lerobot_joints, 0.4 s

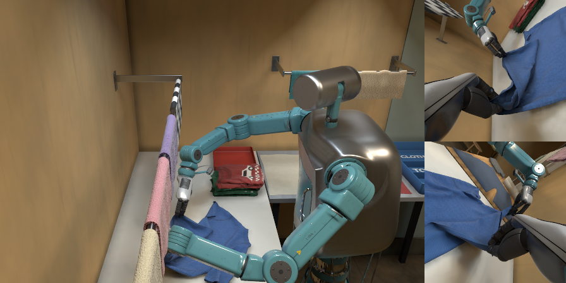R joints 83 23 -83 75 91 -48 -44, 583 -23 106, 23 1 -97, 8 100 3, 0, tips 16 42 123, 21 54 125, 5 53 124. L joints 52 27 -23 73 74 -69 -68, 630 199 111, 33 -13 -93, -26 94 -22, 0, tips 12 -43 124, 25 -46 124, 4 -54 126. Torso joints 278. Base. Camera 453 1142 986, 1 -89 -45, -100 -1 0
{"right_j1.pos": 82.6, "right_j2.pos": 22.9, "right_j3.pos": -83.5, "right_j4.pos": 75.2, "right_j5.pos": 90.8, "right_j6.pos": -48.2, "right_j7.pos": -43.7, "right_grip.pos": 0, "right_thumb_x.pos": 15.8, "right_thumb_y.pos": 42.0, "right_thumb_z.pos": 123.1, "right_index_x.pos": 20.7, "right_index_y.pos": 54.4, "right_index_z.pos": 124.9, "right_middle_x.pos": 4.6, "right_middle_y.pos": 52.8, "right_middle_z.pos": 123.9, "left_j1.pos": 52.0, "left_j2.pos": 26.9, "left_j3.pos": -23.1, "left_j4.pos": 72.7, "left_j5.pos": 74.0, "left_j6.pos": -69.4, "left_j7.pos": -67.7, "left_grip.pos": 0, "left_thumb_x.pos": 12.1, "left_thumb_y.pos": -43.0, "left_thumb_z.pos": 123.6, "left_index_x.pos": 25.5, "left_index_y.pos": -46.4, "left_index_z.pos": 124.5, "left_middle_x.pos": 3.7, "left_middle_y.pos": -53.7, "left_middle_z.pos": 126.5, "t1.pos": 278.3, "forward.pos": 0.0, "left.pos": 0.0, "turn_left.pos": 0.0}

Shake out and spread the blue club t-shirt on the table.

{"right_j1.pos": 81.3, "right_j2.pos": 23.7, "right_j3.pos": -83.0, "right_j4.pos": 72.8, "right_j5.pos": 85.7, "right_j6.pos": -42.4, "right_j7.pos": -37.0, "right_grip.pos": 0, "right_thumb_x.pos": 17.5, "right_thumb_y.pos": 56.9, "right_thumb_z.pos": 117.1, "right_index_x.pos": 19.9, "right_index_y.pos": 42.4, "right_index_z.pos": 119.9, "right_middle_x.pos": 4.0, "right_middle_y.pos": 50.1, "right_middle_z.pos": 122.2, "left_j1.pos": 53.4, "left_j2.pos": 25.8, "left_j3.pos": -23.6, "left_j4.pos": 69.2, "left_j5.pos": 74.5, "left_j6.pos": -69.3, "left_j7.pos": -71.1, "left_grip.pos": 0, "left_thumb_x.pos": 17.1, "left_thumb_y.pos": -63.2, "left_thumb_z.pos": 115.0, "left_index_x.pos": 19.7, "left_index_y.pos": -36.0, "left_index_z.pos": 119.3, "left_middle_x.pos": 4.5, "left_middle_y.pos": -43.9, "left_middle_z.pos": 121.5, "t1.pos": 278.4, "forward.pos": 0.0, "left.pos": 0.0, "turn_left.pos": 0.0}
